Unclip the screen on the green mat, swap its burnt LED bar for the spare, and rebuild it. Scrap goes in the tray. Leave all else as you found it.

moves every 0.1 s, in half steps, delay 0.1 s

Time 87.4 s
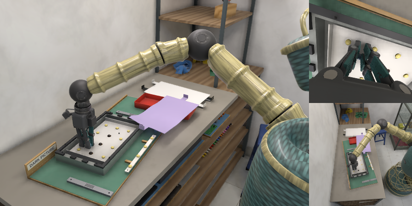C527 R432676498500600500540500592012e544578519

R498500501496500488500
R497498502494500485500
R497498500492500483500
R497498500492500483500
R497496500492500483500
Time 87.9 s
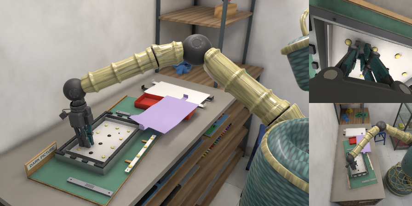C527 R432676499512599495540500592012e539583518

R498494501
R500492500500500500500
R502486499502500506500
R503486498504500509500
R502492499503500508500
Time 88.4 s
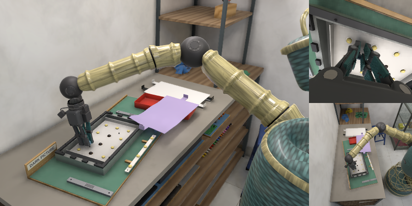C527 R431673499515599493540500592012e537584516

hold
hold
hold
R500488500e504500505
R502476499
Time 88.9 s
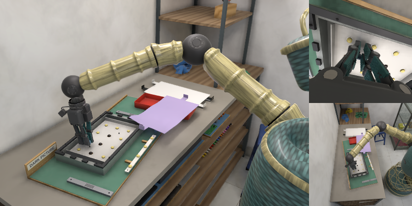C527 R432673498513599494540500592012e539582517

R507464490
R516460475501500502500
R532470456502500503500
R545486441501500504500e536458501
R553494427502500506500e538456501
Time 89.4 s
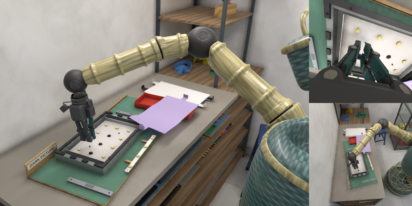C527 R437665492511599496540500592012e543575516

R558496421502500506500e536452495
R562498416502500506500e534452489
R562500416502500506500e531454484
R560500420502500506500e529456478
R558500421502500506500e525458476
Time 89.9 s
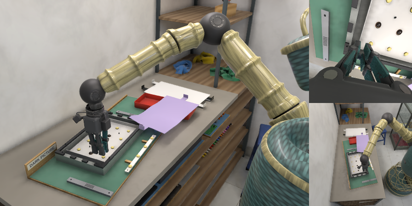C527 R453664470504600499540500592012e553562514

R551510429501500504500
R541524441500500503500
R525548464
R513560480501500502500e480514493
R505554494e480518500
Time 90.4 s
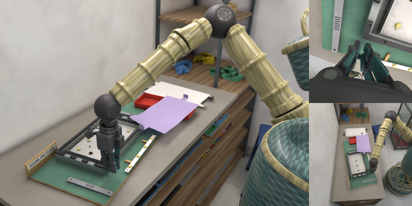C527 R464672455500600500540500592012e556554507

R502538499
R500522500
R500512500
hold
R500500500500500500514
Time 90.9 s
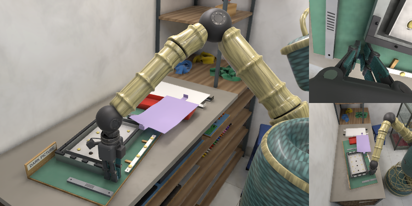C527 R465680454500600500540500592012e552557507

hold
hold
hold
hold
hold
R502490499
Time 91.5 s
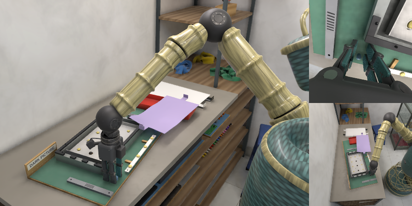C527 R465680454500600500540500592026e552557507

R502476499
R500454500
R498440501e525484506
R490438507
R479446516499500498504
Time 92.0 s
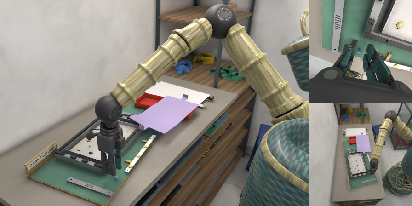C527 R464669455500600500540500592026e556554507

R460464530
R443480543500500500500e481522512
R431490555e472532513
R426490558e469536509
R427492555e467536503
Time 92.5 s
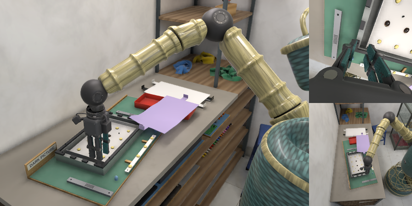C527 R450661466500600500540500592030e554558509

R431494552e467534503
R444504542
R462518529
R481524514
R494520505
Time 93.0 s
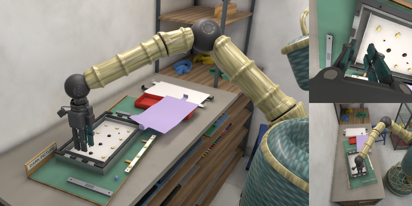C527 R435663477501600500540500592030e545567510

R498510501
hold
hold
hold
R500508500500500500483
R500518500
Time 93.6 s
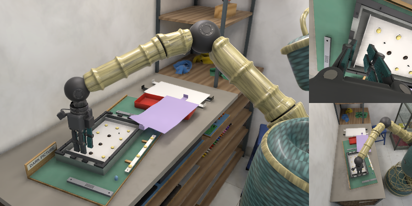C527 R435665477500600500540500592030e544568510

R500532500
R500538500e490518507
R499536498e493518508
R500526500e495512504
R502516499
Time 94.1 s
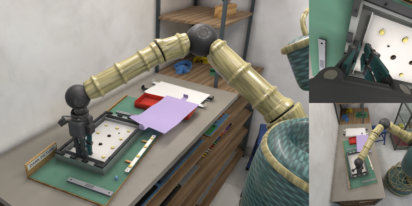C527 R435673477500600500540500592013e542572511

R500508497
hold
hold
R500500500500500500487
hold
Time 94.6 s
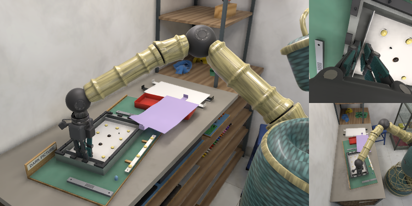C527 R435675477500600500540500592013e541573511

hold
hold
hold
R502494499
R502488499
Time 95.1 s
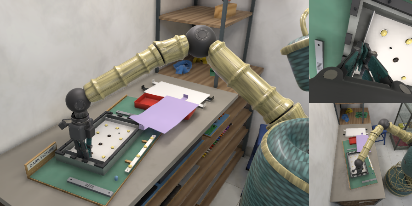C527 R435675477500600500540500592002e541573511

R501486502
R501488502
R500492500
hold
hold
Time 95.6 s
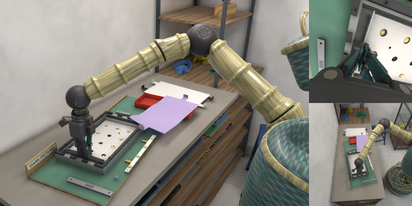C527 R435673477500600500540500592002e542571511

hold
R500506500
R499512498
R499514498
R500510500500500500510
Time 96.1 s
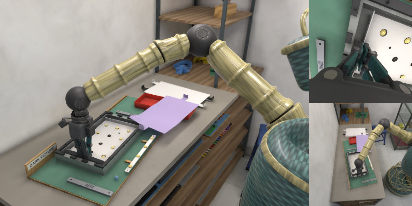C527 R435674477500600500540500592002e542572511

R502504499500500500507
hold
R500500500
R500498500
R500490500
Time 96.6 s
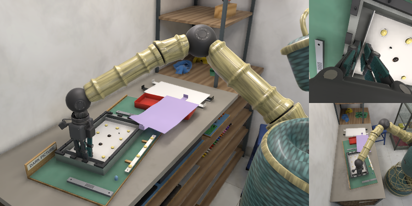C527 R435675477500600500540500592013e541572511

R500476500
R500454500e511486502
R503438500e518480501
R510436507e525474504
R520448517500502500517e530474510
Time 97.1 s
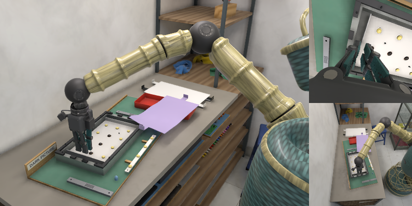C527 R435664477500600500540500592013e544569510

R539468531500504500500e541474521
R558488544502506499500e553476533
R569498555502506499500e563476540
R576500561502506499500e570478543
R579502561502508499500e573480543
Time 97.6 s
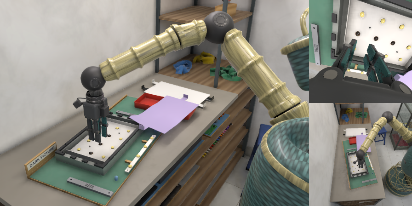C527 R449659489500600501544499590030e557562517

R580502563502508499500e571482541
R579502561500506497500e572486539
R580502563502508496500e572488536
R579502561503508498500e573490533
R577502559503506498500e573492533
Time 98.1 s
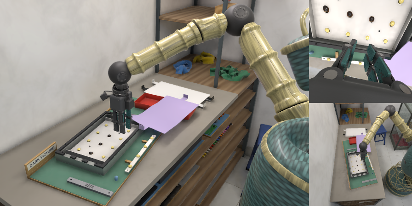C527 R471659506501600502550497586030e578557529

R568502554502506499500e566494528
R558502547500506497500e556496521
R541500531e538498514
R523500518502502499500e523500508
R509500508
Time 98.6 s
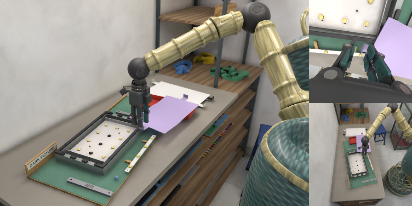C527 R487660518502600503554497584030e595556536

hold
R500498500
hold
R500502500500500500483
R500510500498500501500
R501520502494500502500
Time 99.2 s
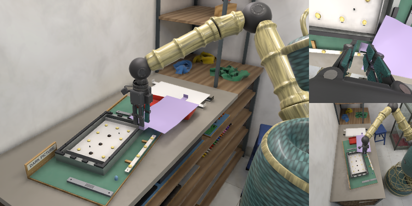C527 R488660519502600503554496584018e596556536

R501530502494500502500
R501534502497500502500
R500526500
R499512498
R502504499
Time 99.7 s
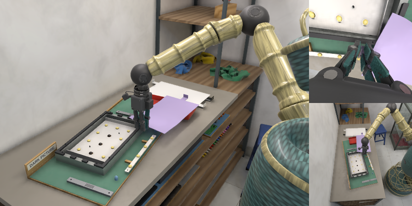C527 R488667519500600500554500584013e595559539

hold
hold
R499498498500500500487
hold
hold
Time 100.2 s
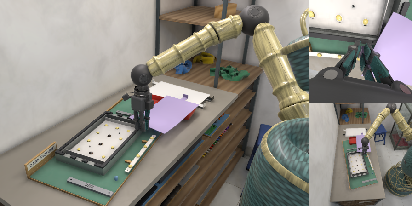C527 R488668519500600500554500584007e595559539

hold
hold
R500496500502500499500
R500492500503500498500e498496497
R499488498506500495500e492490489
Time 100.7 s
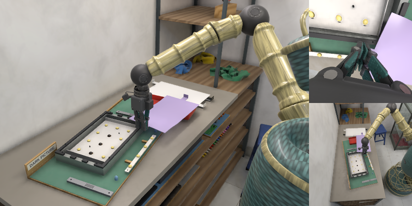C527 R488667519501600501554499584002e595559539

R499486498509500496500e486484481
R499486498509500496500e488484481
R500490497506500495500
hold
hold
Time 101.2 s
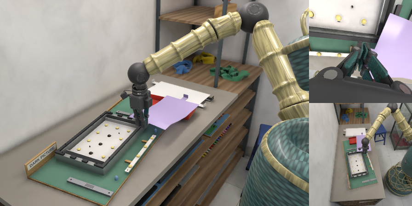C527 R488664519505600507554491584002e592556535

hold
R501494502
R502486503502500499500
R505474506503500498500
R507462510506500495500
R510450513509500496500e514480485
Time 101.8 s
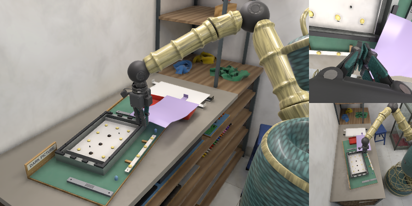C527 R488661520506600508554490583002e593554534

R512442516509500496500
R515432524510500493500
R519426528511500492500
R520424530511500492500e524474479
R521424532511500492500e524478482
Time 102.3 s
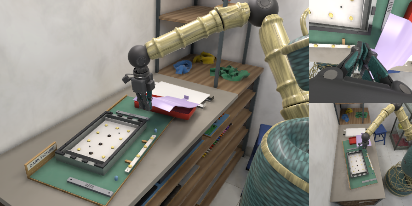C527 R492645526511598517554480582002e599547528

R524426535511500492500e523476480
R522424536512500493500e524476479
R526428538511500494500e526480485
R528432544508500494500e530484490
R532438549e533490497
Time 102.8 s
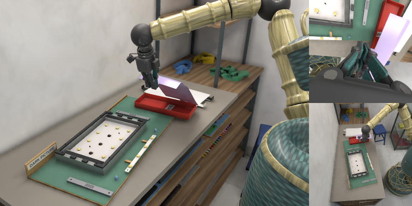C527 R499624536517595526552469580002e606541524

R534442552503500498500e538496501
R537448555e540500507
R539452558e540502510
R540458560e540504513
R540462560e537506512
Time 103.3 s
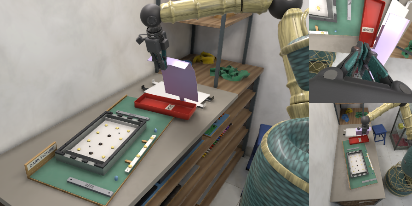C527 R508608551518594528551467579002e617540526

R538460557e532506509
R531462547e525504506
R522468539502496499500
R514476535502490499500
R510486533502486499500
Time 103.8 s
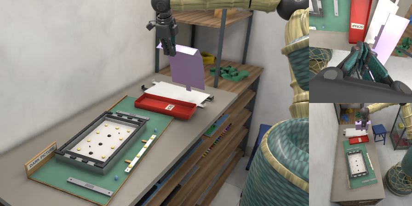C527 R517598565518594528550466580002e626542528

R508494534500482500500
R506498538501478502500
R505500544501474502500e520524527
R506500548500470500500
R507502552500468500500
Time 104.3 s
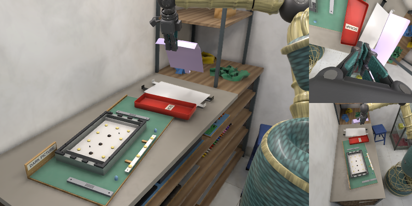C527 R520596576512594532534466588002e631546533

R508502554500466500500
R508502554500466500500
R507502555500466500500e522534529
R507502555501466502500e522534529
R507500555503466500500e519532526
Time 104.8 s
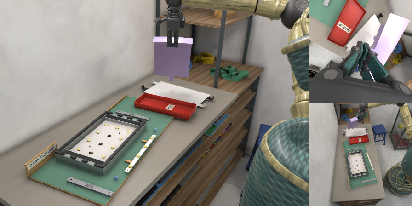C527 R521597591501595532504468595002e636554541

R508500554503466500500
R508502554502466499500
R508500554500466500500
R507500552501466502500
R508500554503466500500
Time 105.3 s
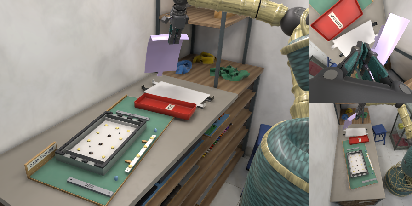C527 R523597606490595531473468591002e641562547

R507500555503466500500
R507500555503466500500e502532523
R508502554503466500500
R510502553501466502500
R507500550503468500500
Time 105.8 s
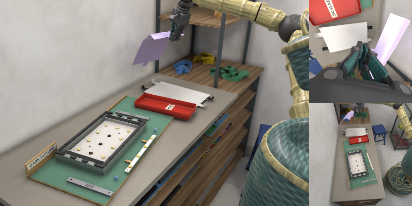C527 R526598622480594527445467576002e642570553

R504500545503472500500
R503498538503476500500
R505500534503478500500
R503498528503482500500
R501498522502486499500
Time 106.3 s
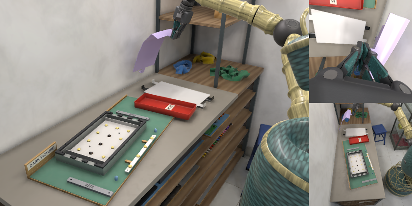C527 R527598634473594521427466559002e639575556

R501498514502490499500
R502498506
R501498502501498502500
R500500500
hold
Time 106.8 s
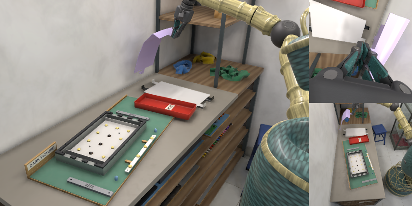C527 R528598638471594519422466552002e637576557

hold
hold
hold
R499496496
hold
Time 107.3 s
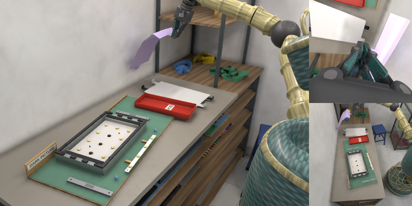C527 R528598638471594519422465552002e637577557

hold
R499498498
hold
hold
R502502496
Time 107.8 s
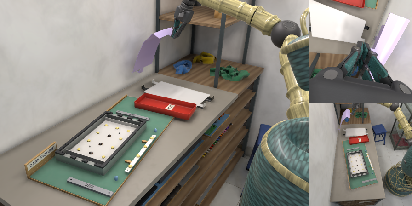C527 R528598638471594519422465552002e637576557

R507508492
R514518489
R519526486e535518506
R526536481e544526509
R530544477497500500500
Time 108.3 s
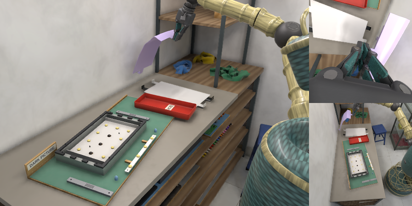C527 R531602636471594520422465552002e642579558

R535548476
R534548475
R532554476
R532556476
R538552471e558544504
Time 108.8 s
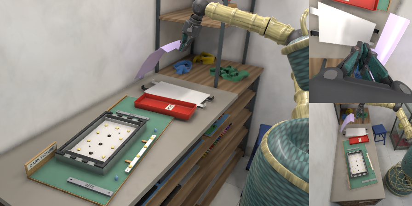C527 R539616630471594519422466552002e657586559

R546544468
R551540464
R551540464
R549544463498498497500
R549546465496500495500
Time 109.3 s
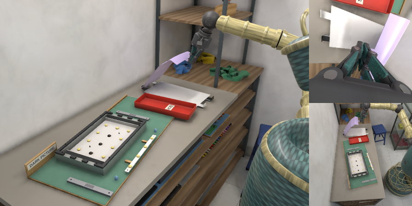C527 R552629622471594519422465552002e675599559

R546550468495500494500
R543554467493498490500
R538556471492500489500e524550502
R535560473493500488500e521558504
R533566477492500486500e517546502
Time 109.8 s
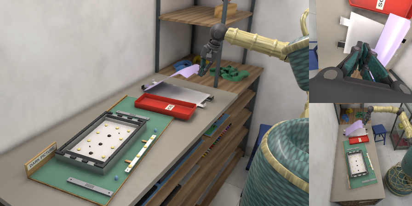C527 R565643613477596515420473554002e686613558

R528566481490500487500e508528501
R522566483490500487500e506520501
R518566484492500486500
R514560485493500488500
R510552487493500490500
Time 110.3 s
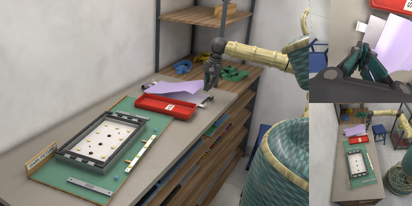C527 R572662608489599507418487555002e689622559

R508546491494500492500
R506538495494500492500
R505532496495500494500
R503526498498500494500
R502518499499500496500
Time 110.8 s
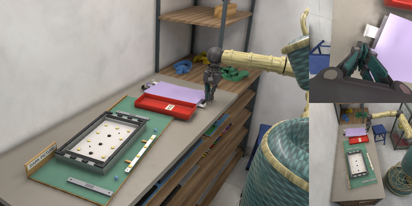C527 R575675606497600501417497556002e687622559

R502510499498500497500
hold
R499500498
hold
hold
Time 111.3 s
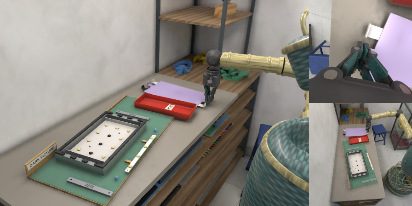C527 R575678606500600500417500556002e686621560

hold
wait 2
R500498500500500500510
R500498500500500500509
hold
hold
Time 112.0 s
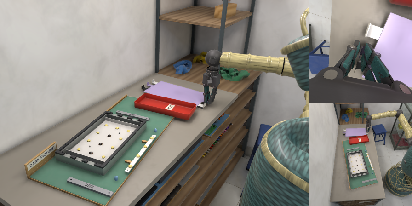C527 R575678607500600500417500556015e686621560

R499498498
R499492498
R499486498
R499478498
R499472498
R499474498
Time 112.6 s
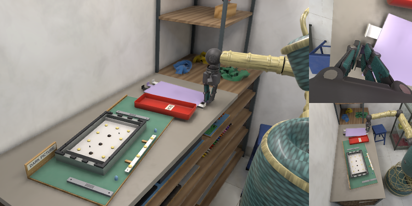C527 R575675607500600500417500556015e686621560

R499480498
hold
hold
hold
hold
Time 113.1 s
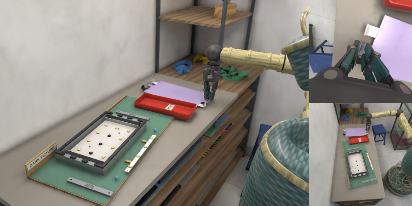C527 R575671607500600500417500556015e686619560

R500510497
R500520497
R502524499
R500522500
R500516500
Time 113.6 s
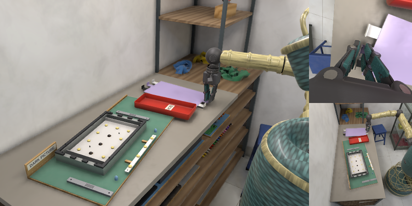C527 R575676606500600500417500556015e686620560

R500510500
hold
hold
R499498498500500500485
hold
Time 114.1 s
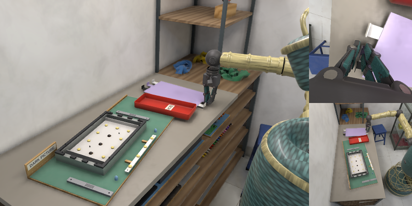C527 R575678607500600500417500556015e686621560

hold
hold
hold
R502500499
hold
R500498500
